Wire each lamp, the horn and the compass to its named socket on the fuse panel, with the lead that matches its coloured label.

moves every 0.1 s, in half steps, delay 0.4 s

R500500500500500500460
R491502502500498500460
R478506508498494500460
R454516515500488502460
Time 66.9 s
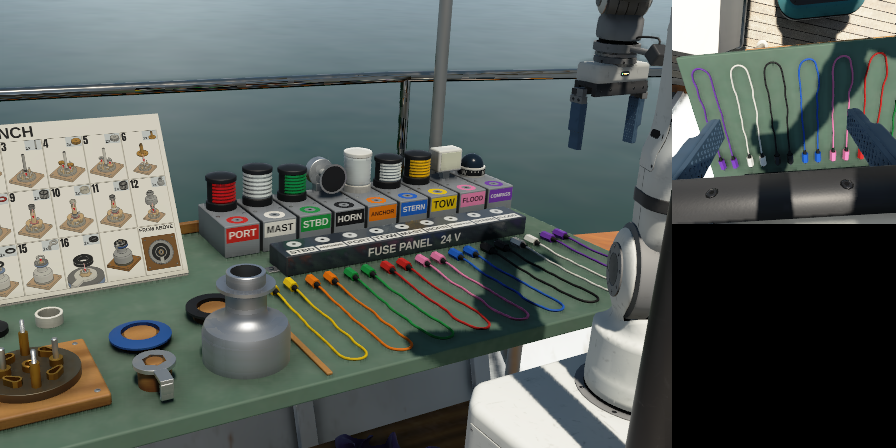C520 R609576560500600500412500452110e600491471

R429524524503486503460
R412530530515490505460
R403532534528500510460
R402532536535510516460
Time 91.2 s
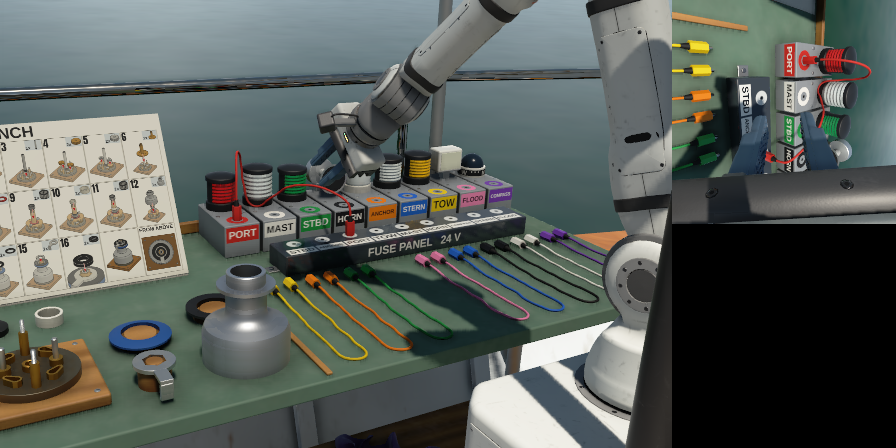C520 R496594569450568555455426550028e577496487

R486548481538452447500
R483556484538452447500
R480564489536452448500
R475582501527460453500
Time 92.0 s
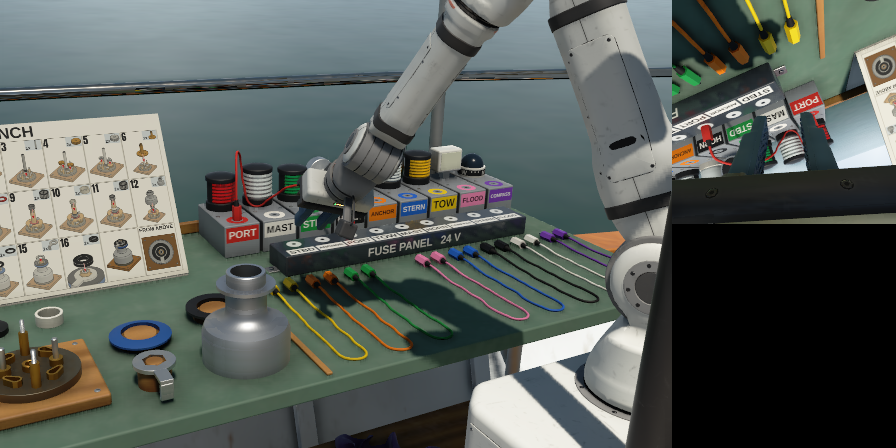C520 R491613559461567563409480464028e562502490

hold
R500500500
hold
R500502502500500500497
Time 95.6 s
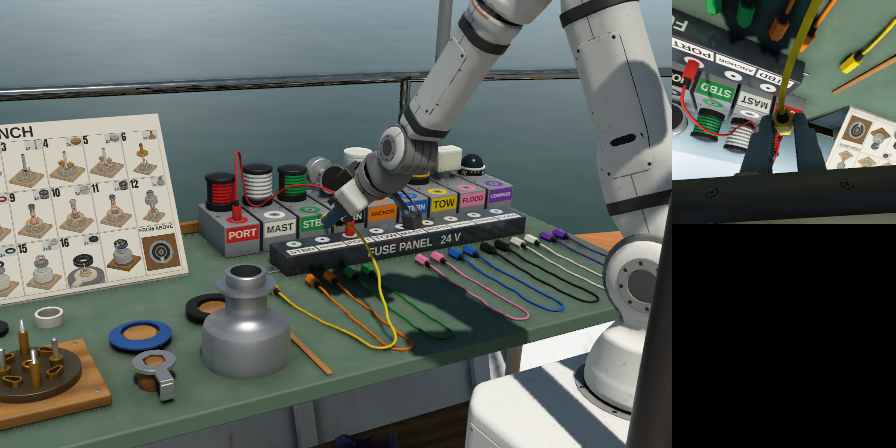C520 R502611567453568556448530420016e569500494

R543476540534450446500
R538480543532452446500
R535484544532454446500
R533490546530456445500
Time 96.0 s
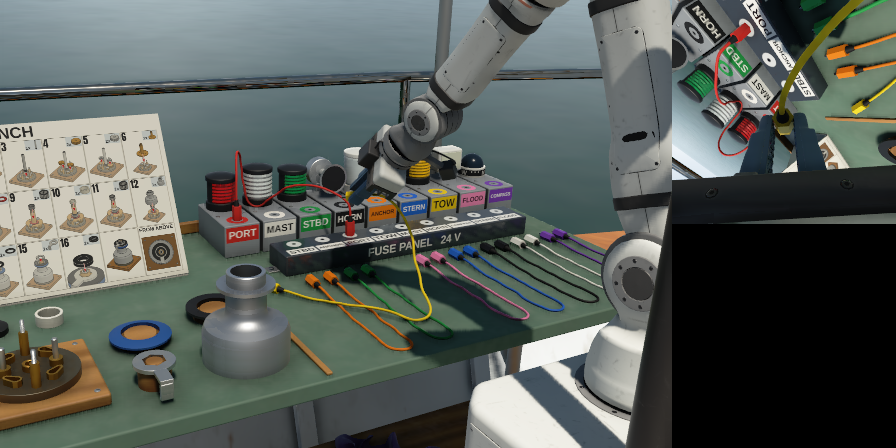C520 R512603574455572553499559419016e579497491

R531494546531458443500
R527500545529458443500
R520504547527458440500
R518510549527460440500
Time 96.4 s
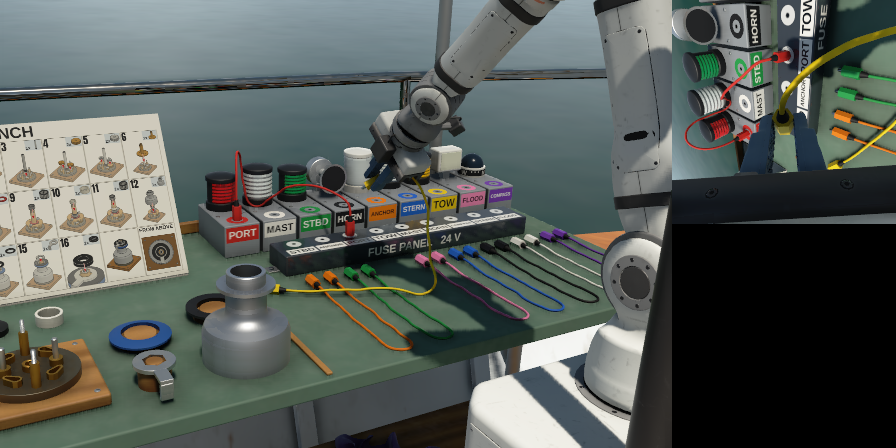C520 R520600582465575556550565443016e581496491

R516516550527460440500
R511528562525460442500
R507542573520464443500
R495560581513478460500
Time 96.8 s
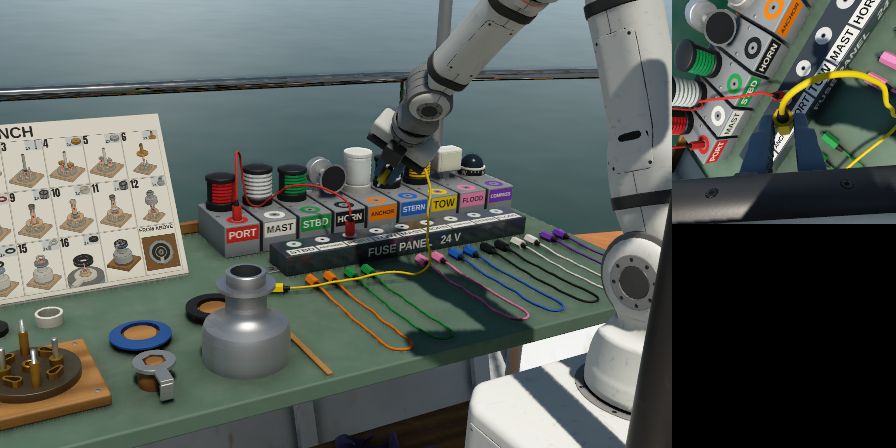C520 R525600592480575563586544475016e579498495

R484568576505492478500
R483558558
R488540536500500498500
R493518515
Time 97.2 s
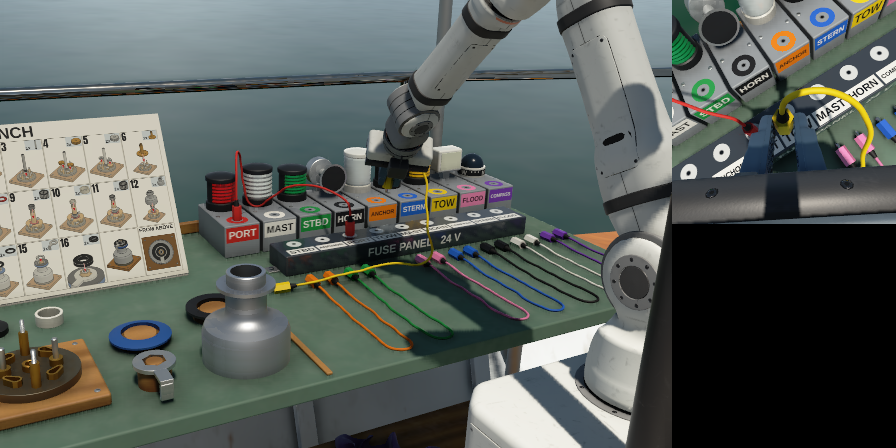C520 R528607606493571570600506504016e572503505

hold
hold
hold
hold
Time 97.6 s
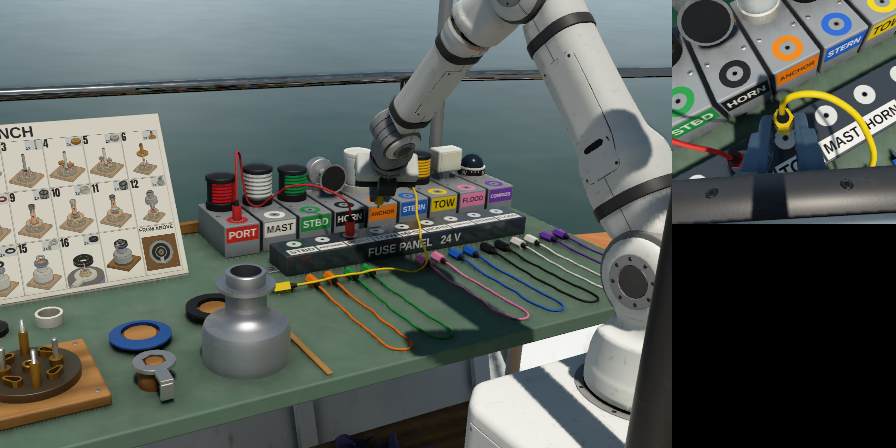C520 R525618616496571571600499506016e564513518

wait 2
R500522498
R500542498
R500548500
R500536500
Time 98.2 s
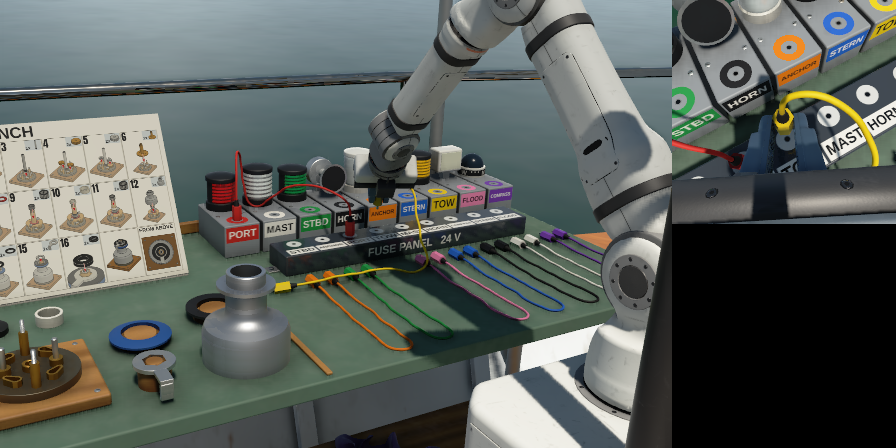C520 R524618617496571571600500506016e564514519

R500524498
R500518498
R500516500
R502516500
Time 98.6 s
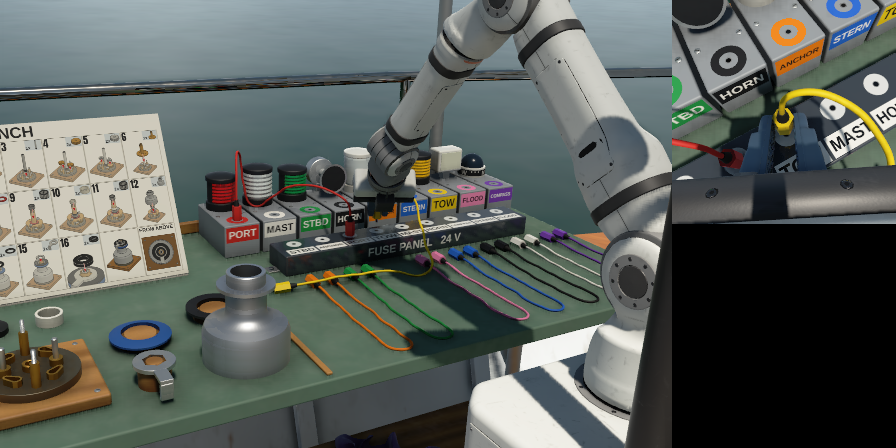C520 R524626617496571571600500506016e562517522

R500518500498500500500
R500522500
R500526500
R500530500496500501500
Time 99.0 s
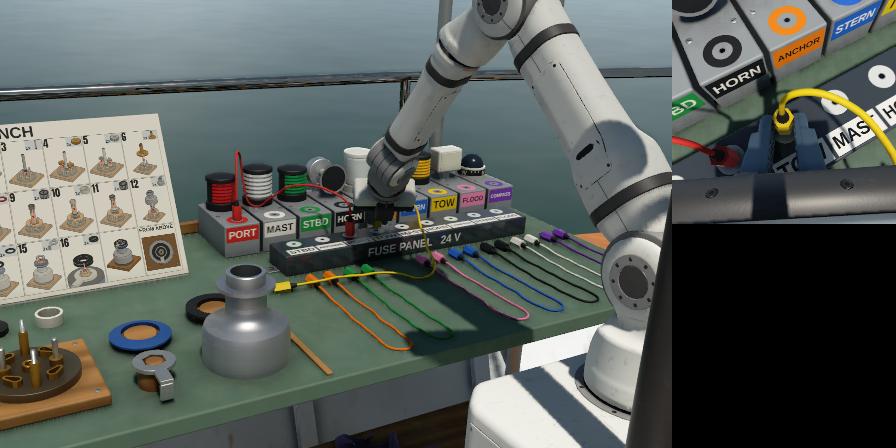C520 R524630617496570571600500506016e560519524

hold
hold
R500510500496500499500
R500498500
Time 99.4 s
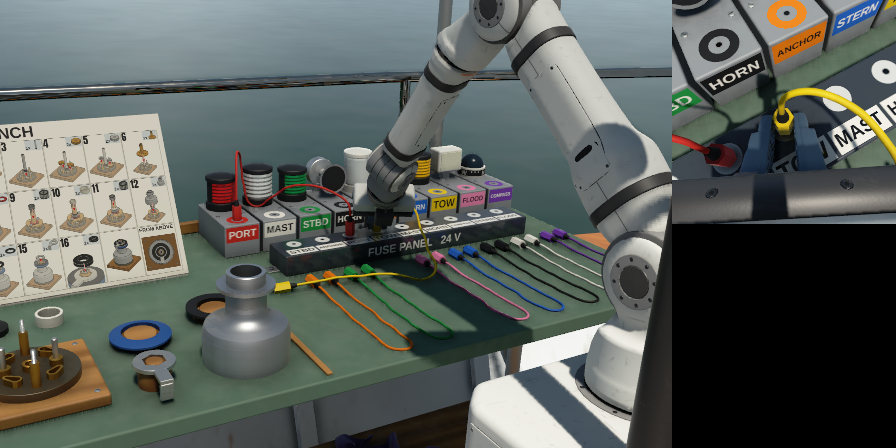C520 R524632617496570572600499506016e559521525

R500496500
hold
hold
R500496498500500500512
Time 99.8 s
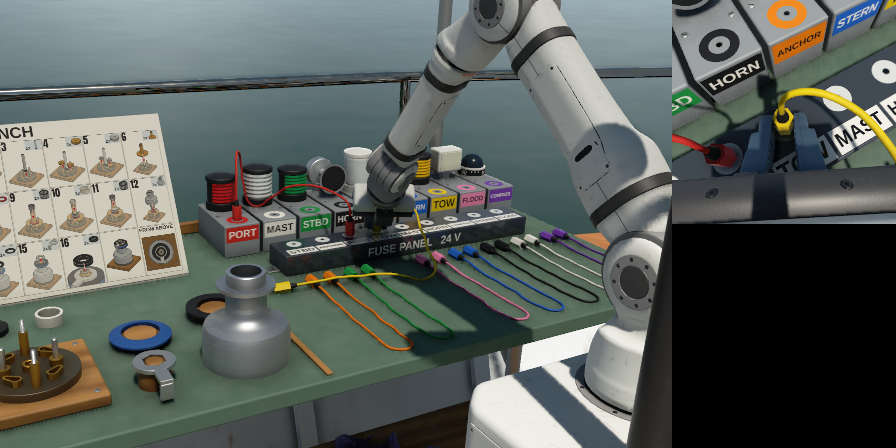C520 R524632617496570571600499506016e559521525

hold
hold
hold
R500500500
hold
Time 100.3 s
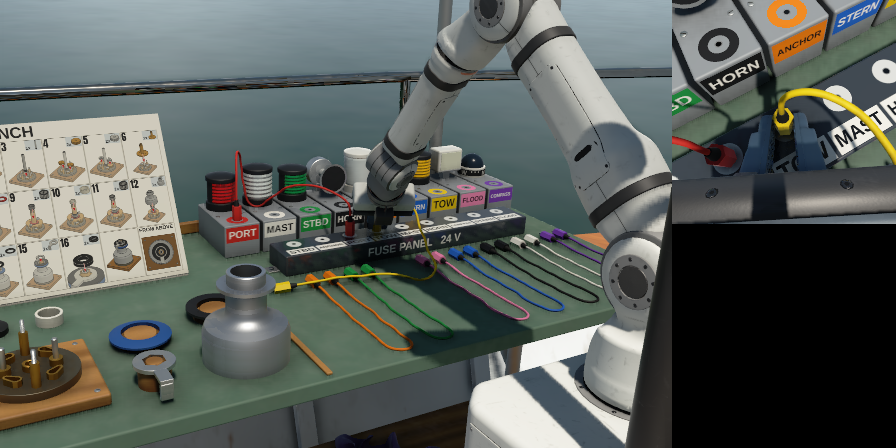C520 R524632617496571570600500506016e560520525

hold
R505492487
R511484470498498500500
R517470438497496497500
R518460416496494499500
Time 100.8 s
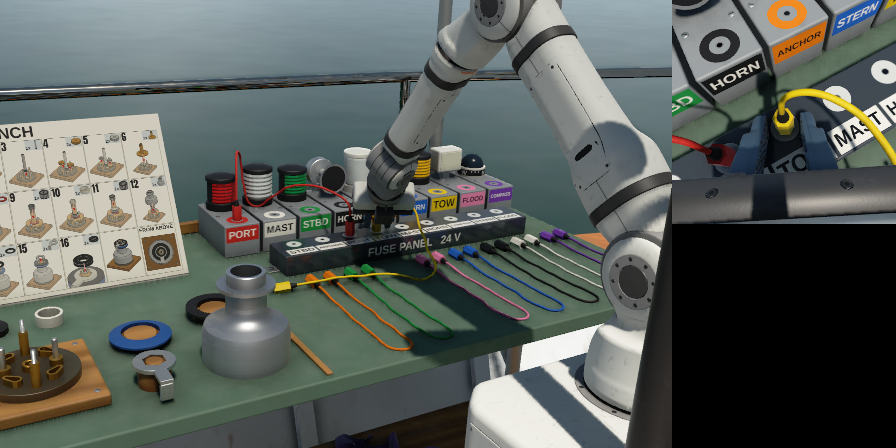C520 R524631616496571570600500506028e560520524

R512456398492496509500
R503458392485500521500
R491466400477510538500
R480472412469518551500
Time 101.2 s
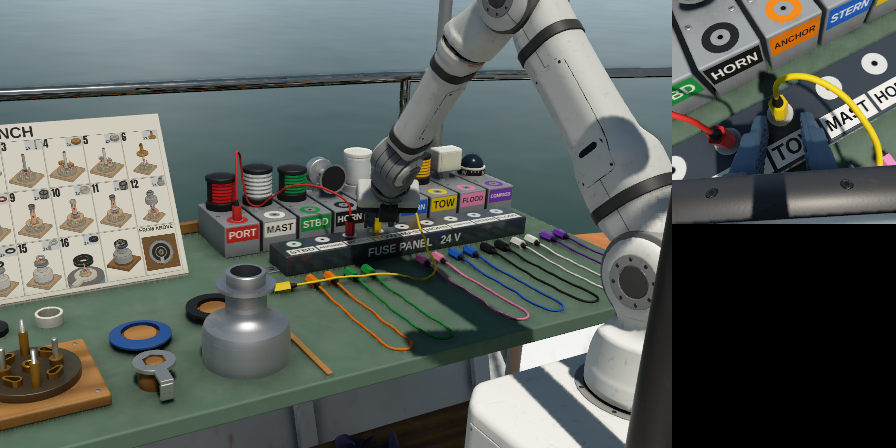C520 R526628610496572569600499507028e562516520

R469480424462524555500
R465486433458526554500
R461492444457524548500
R462498451456524542500
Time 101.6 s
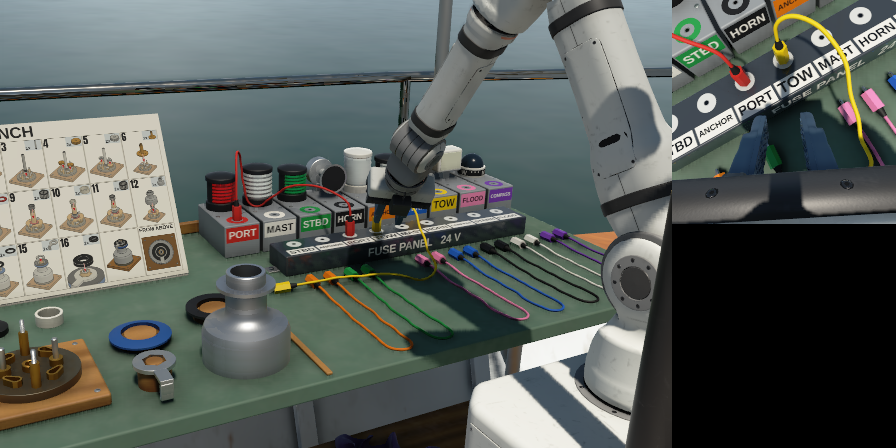C520 R527620589485576563599515506028e570504505

R461500455451524537500
R452504455443526535500
R444508457435528535500
R436512464430530532500
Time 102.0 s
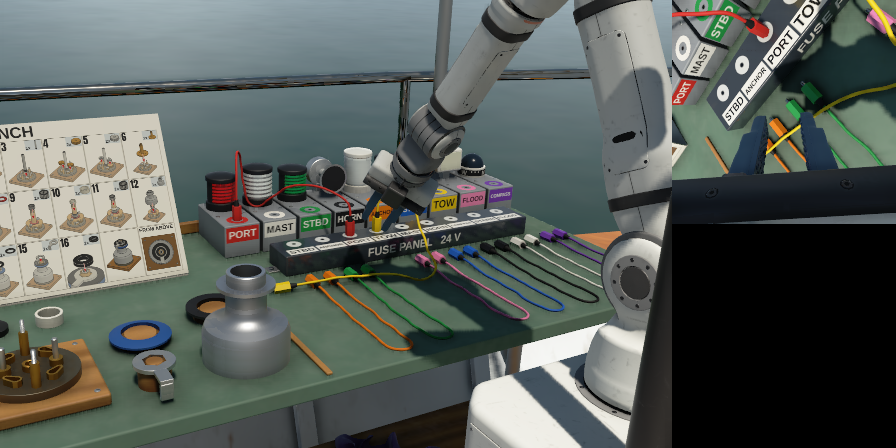C520 R519616575464581546585549481028e576499498

R436514472425530527500
R437520480422528520500
R435528490423526514500
R428540501431520508500
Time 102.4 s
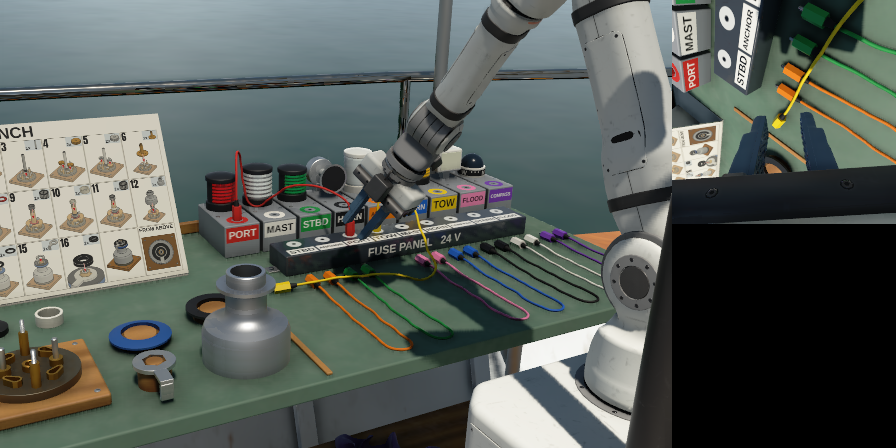C520 R509617565448583522564554446028e575501501

R428548511444514502500
R445544517469506501500
R466530515
R488512508
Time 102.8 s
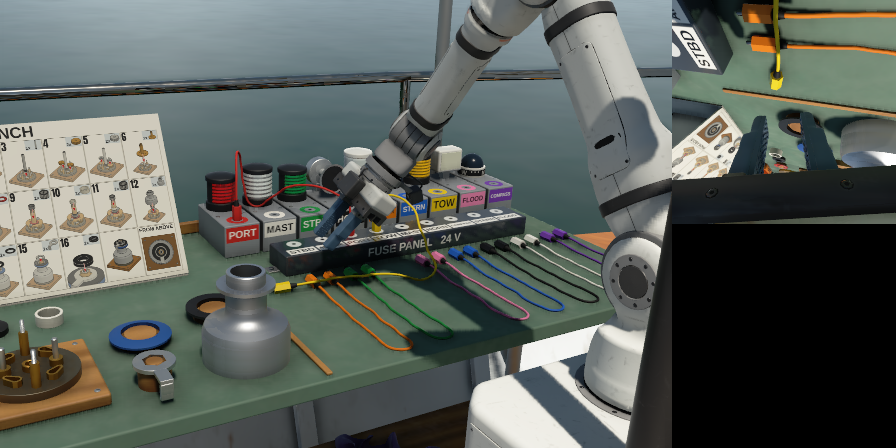C520 R496621561436577490542523412028e568509514

R497504503
hold
hold
R495512497504504493500
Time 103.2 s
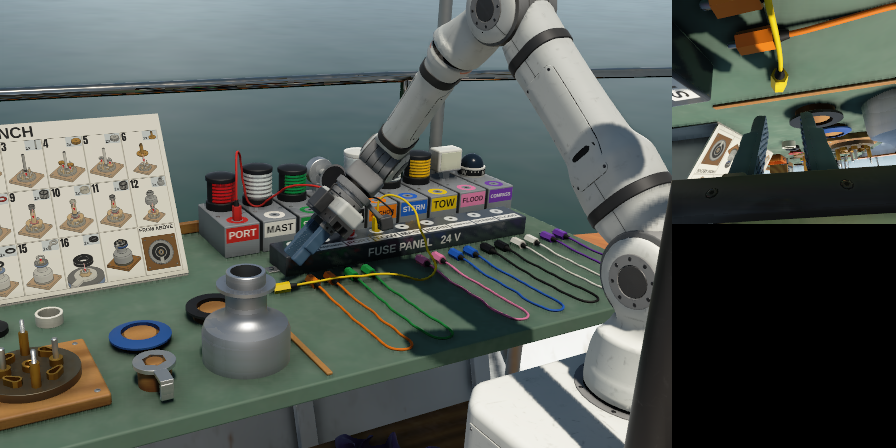C520 R484630564434571474537500407028e558522526

R487526493505508487500
R484534490506512483500
R486534491506512483500
R491534494504508489500
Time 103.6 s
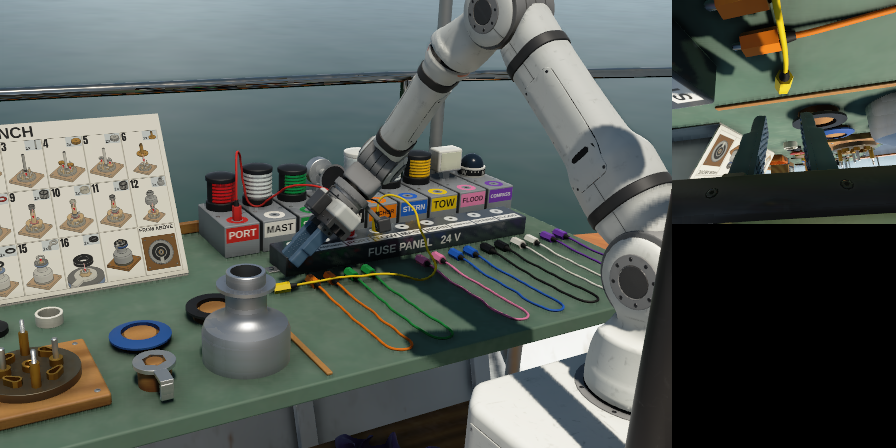C520 R484630565434571474537501407028e558523526

R495534497
R500528500
R500516500
hold
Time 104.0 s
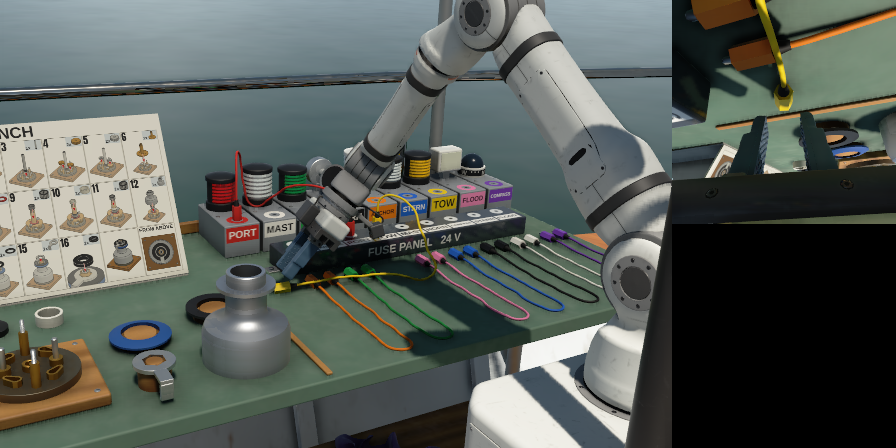C520 R481637563441578481530500405028e554523524

hold
R502500500500500500472
hold
hold
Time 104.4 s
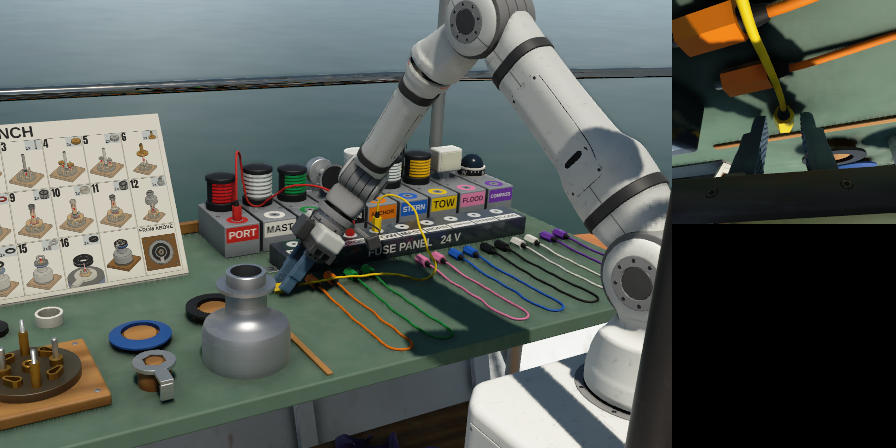C520 R480642563442579483529500404028e552526525

hold
hold
hold
R501482496502500502500
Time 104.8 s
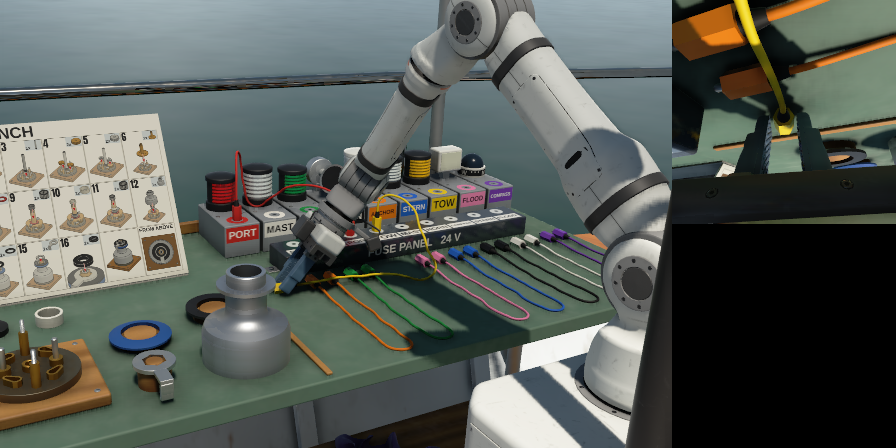C520 R481642563442579483529500404018e552526525

R505460495503500503500
R514426493507500506500
R524402493510502508500
R537386500514504509500
R549384511518504510500
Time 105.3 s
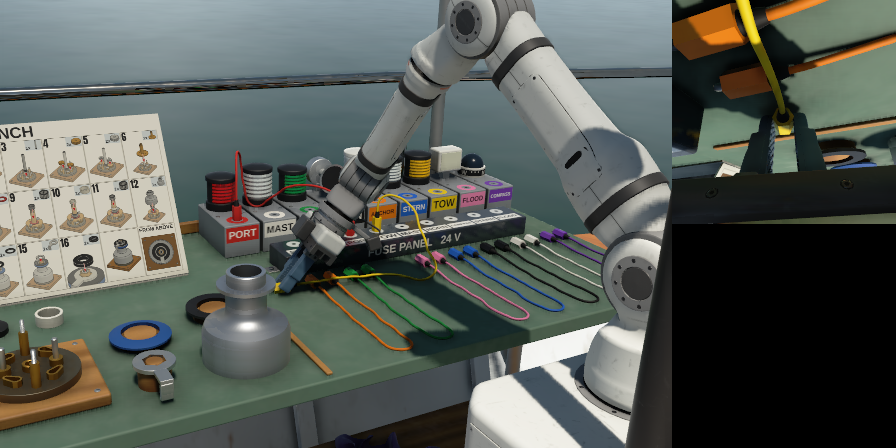C520 R481642563441579483529501404016e552525525

R558392525530502511500
R566404537545500510500
R570420544554496506500
R571434550560494499500
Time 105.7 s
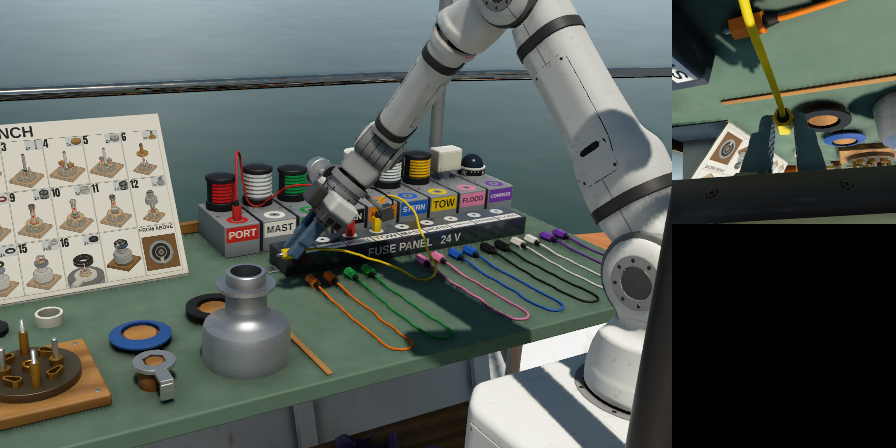C520 R485623562437577490527510404016e561513515

R571448558561494491500
R570456562560494486500
R573466569556494479500
R574474573553496473500
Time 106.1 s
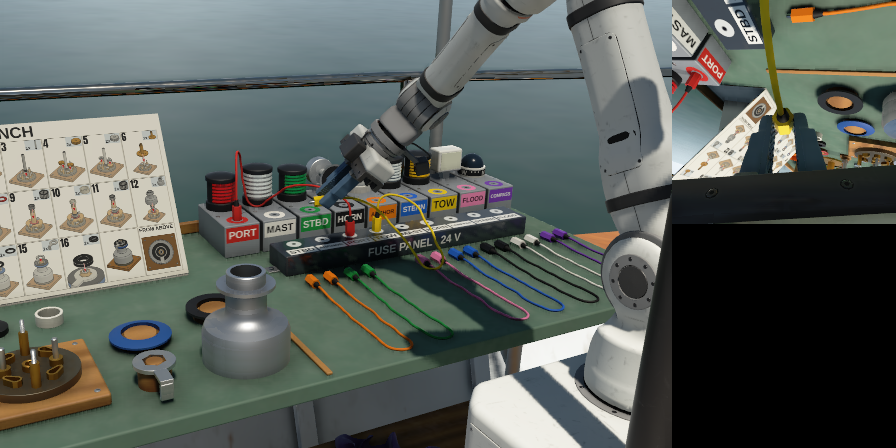C520 R499602568432573512526539411016e576501501

R575480578550498468500
R574484582546498465500
R574492585541498460500
R573498589536498457500
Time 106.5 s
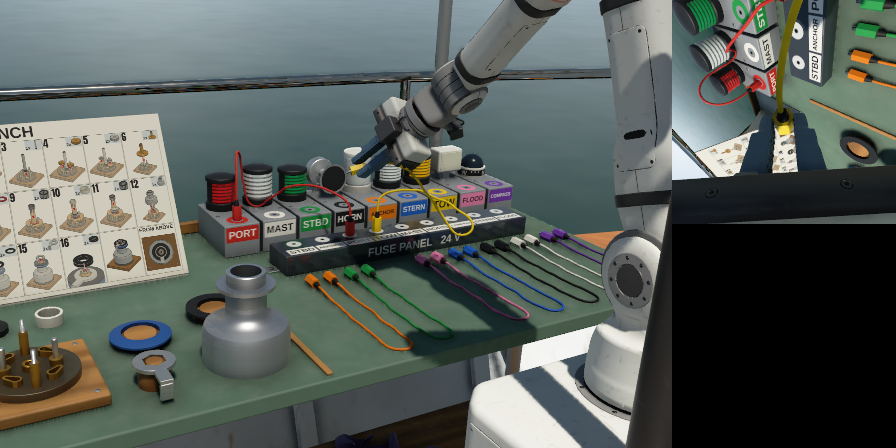C520 R514593581438568539535569436016e585496493

R570502591531496453500
R568506592525496450500
R562512591521494449500
R558514590515494450500
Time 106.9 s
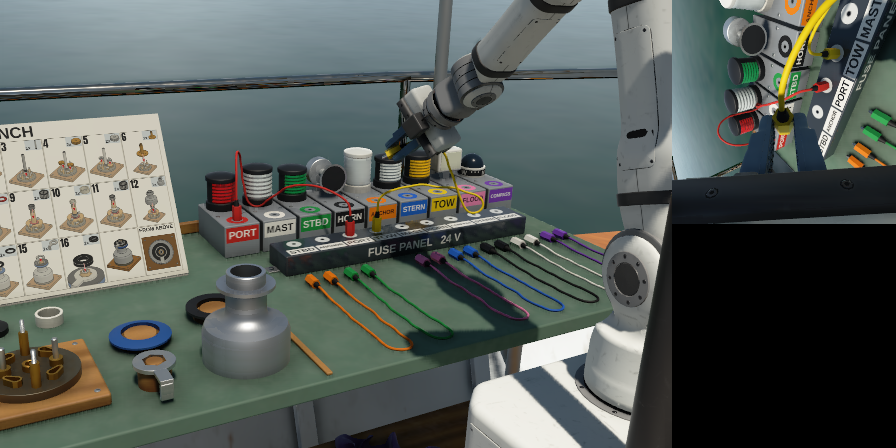C520 R530590597454565560555574461016e587496494

R552518589511492449500
R549522586505492450500
R543526587500490451500
R538530590498488453500
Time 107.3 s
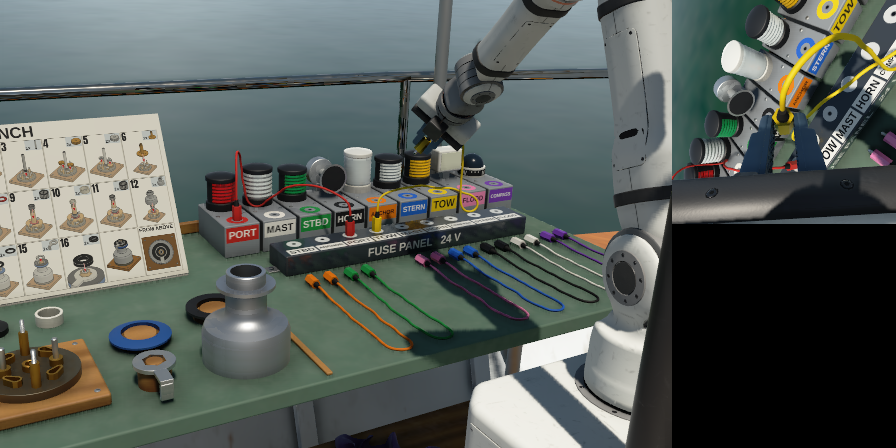C520 R545591615475566571579556476016e585499503

R534538597497488456500
R527546602497492465500
R513552601501494478500
R499552592504498489500
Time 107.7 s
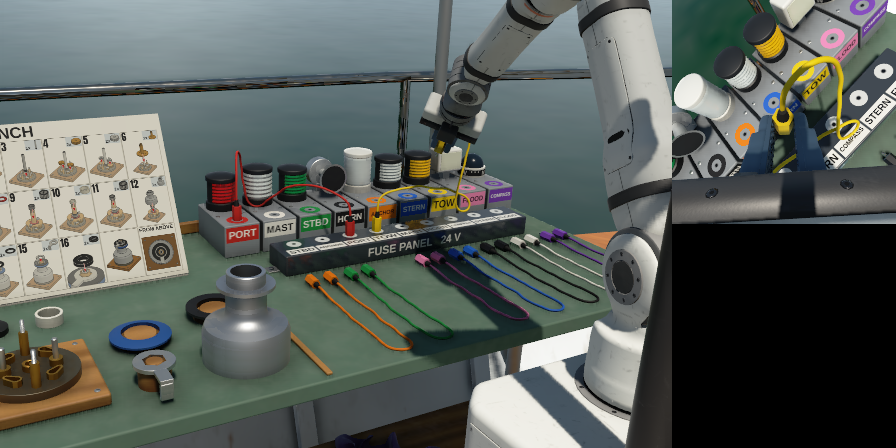C520 R556596633495568573595526482016e583506516

R492542568
R487528542504500501500
R491512521
hold
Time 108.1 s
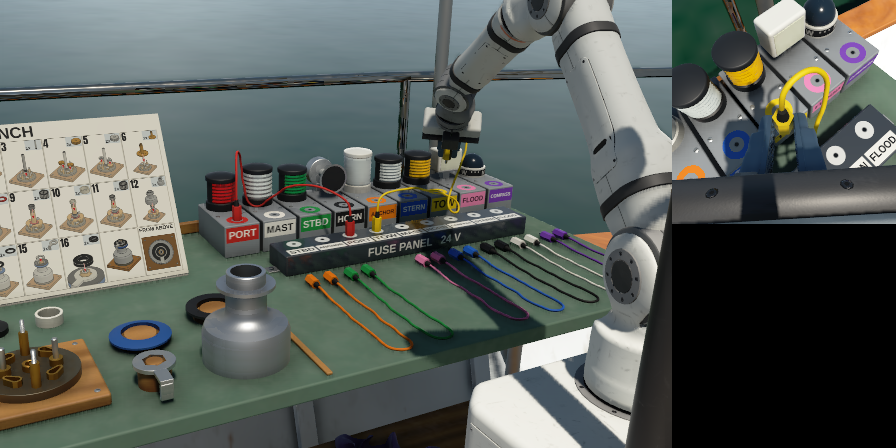C520 R562605654508570571599501488016e579520534

hold
hold
hold
hold
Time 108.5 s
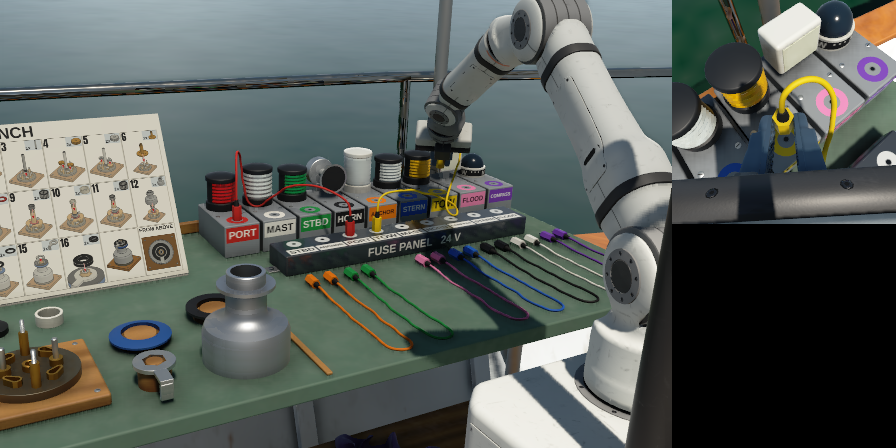C520 R560612664509569572599500488016e577530542

hold
hold
R498522500
R498544500
R498550500
